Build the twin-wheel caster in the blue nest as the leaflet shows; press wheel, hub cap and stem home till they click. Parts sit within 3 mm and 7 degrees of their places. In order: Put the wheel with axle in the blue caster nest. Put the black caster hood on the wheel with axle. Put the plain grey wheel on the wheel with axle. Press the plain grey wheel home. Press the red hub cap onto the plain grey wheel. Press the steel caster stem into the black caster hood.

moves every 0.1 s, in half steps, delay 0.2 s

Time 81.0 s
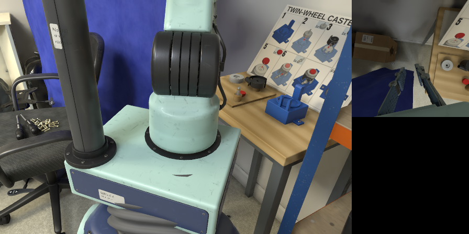C531 R534561528513598517579500438033e511479430

R557500488500508500500 B500500524
R559500487500508500500 B500500524
R557500490500510500500 B500500523
R553500491500510500500 B500500522
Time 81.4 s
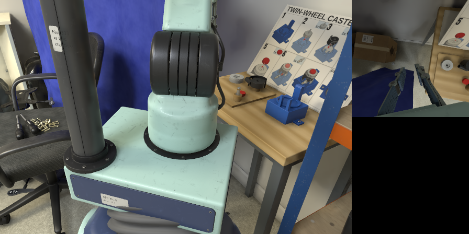C531 R534561528513598517579500439033e510479430

R555500490500510498500 B500500522
R553500491500508498500 B500500522
R549500491500508500500 B500500520
R549500489500508500500 B500500520
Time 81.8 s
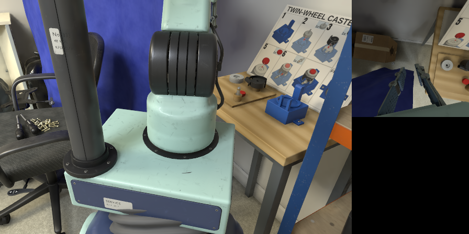C531 R534561528513598517579500438033e509479430

R547500490500508500500 B500500519
R545500492500508500500 B500500519
R543500493500506500500 B500500518
R541500493500506500500 B500500517
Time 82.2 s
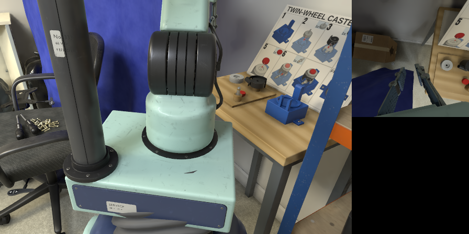C531 R534561527513598517579500438033e509479430

R539500492500506500500 B500500516
R537500492500506500500 B500500515
R536500494500506500500 B500500515
R534500495500506500500 B500500514
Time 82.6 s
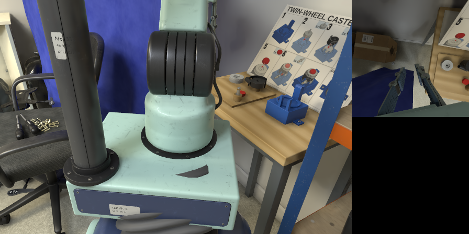C531 R534561528513598517579500439033e508479430

R531500493500506500500 B500500512
R527500494500506500500 B500500511
R526500496 B500500511
R524500497500504498500 B500500510
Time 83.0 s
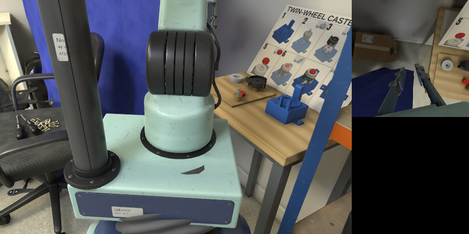C531 R534561528513598517579500438033e508479430

R522500495 B500500509
R518500496500502500500 B500500508
R518500496500502500500 B500500507
R514500499500502500500 B500500505
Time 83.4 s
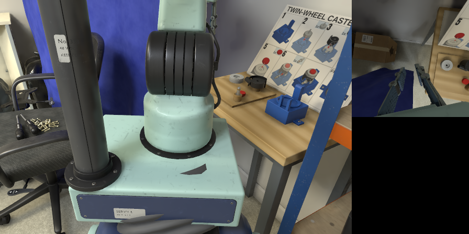C531 R534561528514598517579500438033e507479431

R510500500500502500500 B500500504
R508500498500502500500 B500500503
R506500499 B500500503
R504500499
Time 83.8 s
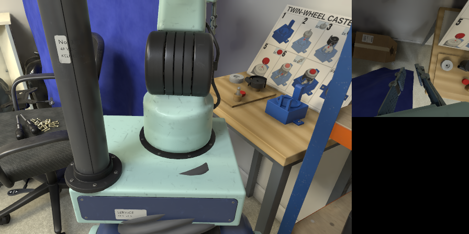C531 R534561528513598517579500439033e507479431

R498500500
R496500499
R495500497 B501501500
R499500496 B502501500
R501500496 B503501500
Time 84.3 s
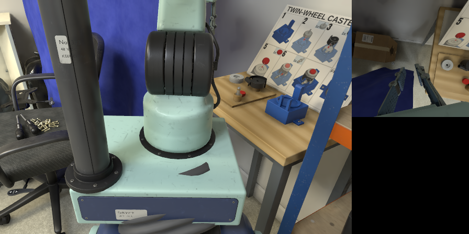C531 R533561528513598517579500439033e507479431

R505500493 B504501500
R505500493 B504502500
R505500493 B504503500
R504500489 B505503500
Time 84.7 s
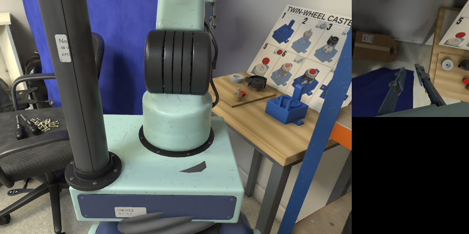C531 R533561528513598517579500439033e506478431

R506500489 B506502500
R508500488 B507503500
R507500486 B507503500
R505498485 B507504500
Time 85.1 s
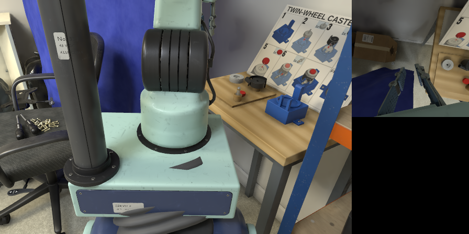C531 R533561528513598517579500439033e505476431

R509500484 B508504500
R511500483 B509504500
R508500482 B509504500
R510500479 B510505500
